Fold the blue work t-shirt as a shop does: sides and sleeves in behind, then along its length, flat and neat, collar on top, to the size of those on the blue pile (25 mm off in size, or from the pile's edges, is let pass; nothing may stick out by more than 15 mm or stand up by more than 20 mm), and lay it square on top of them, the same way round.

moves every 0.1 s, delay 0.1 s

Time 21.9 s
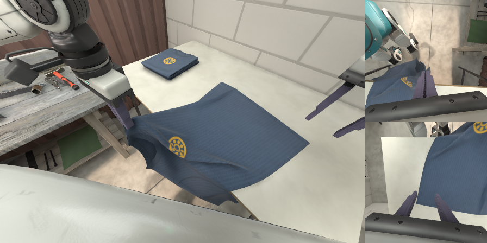C553 R599567298500600500445500583059e631516233 L458570300500600500420500560003e385517289 E512553

R501500500 B501500519
R501500499 L501500500 B501500509
B507500502
B521500499
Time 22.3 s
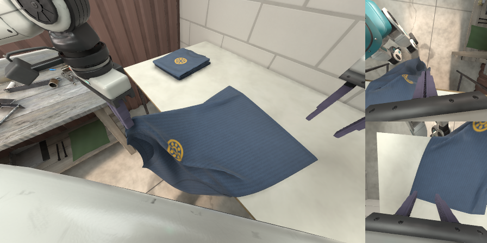C553 R600567297500600500445500583059e631516232 L459570301500600500420500560003e386517292 E512553

B536500499
B544500500
B541500500
B529500500
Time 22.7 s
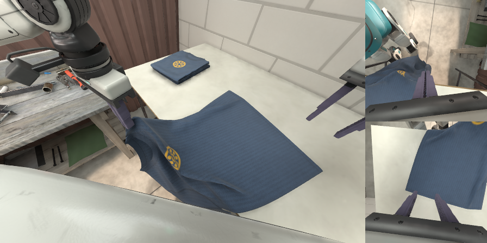C553 R600567297500600500445500583059e631516232 L459570300500600499420500560003e386517292 E512553

R500499498 B513500500
hold
hold
hold
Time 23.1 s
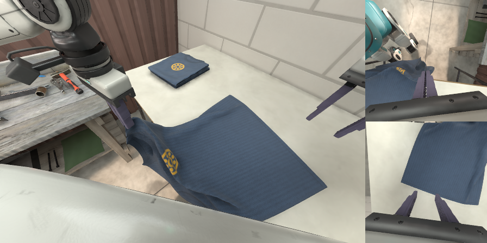C553 R600567297500600500445500583059e631516231 L459570300500600499420500560003e386517291 E512553

hold
hold
hold
E499499
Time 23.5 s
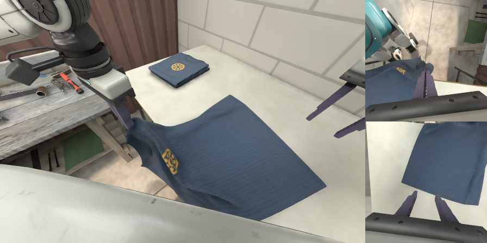C553 R600567297500600500445500583059e631516231 L459570300500600500420500560003e386517291 E512553

E486497
E459493
E429489
E411487
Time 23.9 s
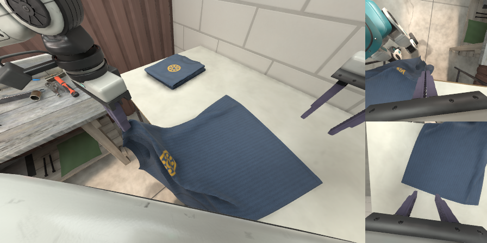C552 R596568303500600500440500580059e631516238 L455570298500600500416500555003e382517284 E508552

E415487
E441491
hold
hold
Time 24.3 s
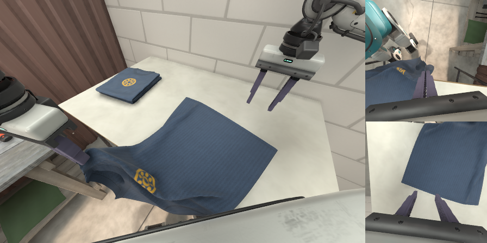C549 R562569331500600500415500553059e618517284 L433571276500600500402500521003e370519237 E487549

hold
hold
hold
hold
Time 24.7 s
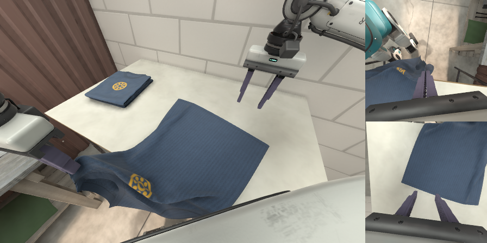C549 R560569333500600500414500551059e617517287 L431571274500600500402500519003e370519234 E486549

hold
hold
hold
hold
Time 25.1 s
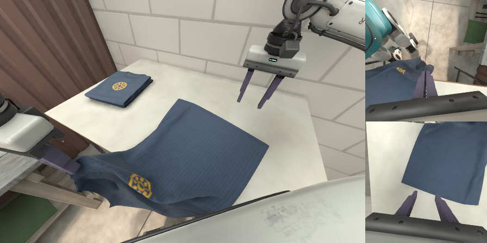C549 R560569333500600500414500551059e617517287 L431571274500600500402500519003e370519234 E486549

hold
hold
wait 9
R494502506
R487504512500501500500
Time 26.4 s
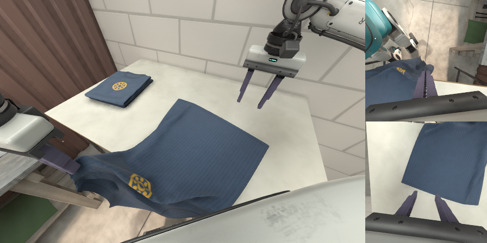C549 R559569334500600500414500551059e616517288 L431571275500600500402500519003e370519234 E486549

R480507519
R476510524500501500497
R474512526500502500500
R475514525500502500496
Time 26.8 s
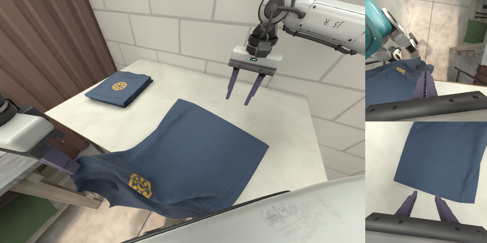C549 R549573343500600499415501553059e606516297 L431571274500600500402500519003e370519234 E486549

R476515525
R476515525501501500500
R477516524501502500500
R478517523501502501497
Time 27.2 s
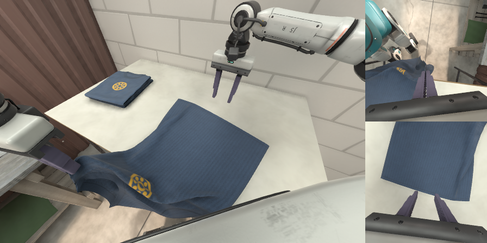C549 R539580354501600499416501555055e594518305 L431571274500600500402500519003e370519234 E486549

R478518523e474504513
R479519522501501500500
R479519522501502500500
R480520522501502500497
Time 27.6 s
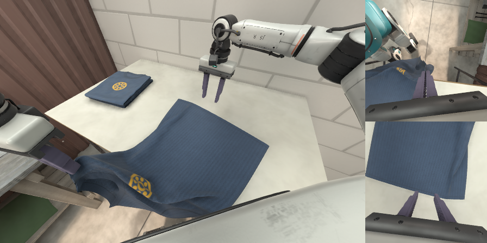C549 R530587363500600499417501556052e585520309 L431571275500600500402500519003e370519234 E486549

R481521522
R481522522501501500500
R480523523501502500500
R481524523501502500496
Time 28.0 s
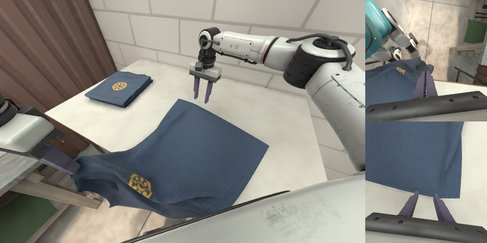C549 R521598374500600499419500559049e566527314 L431571274500600500402500519003e370519234 E486549

R486527517501502500500
R491529511501502500500
R496526506
R499520502
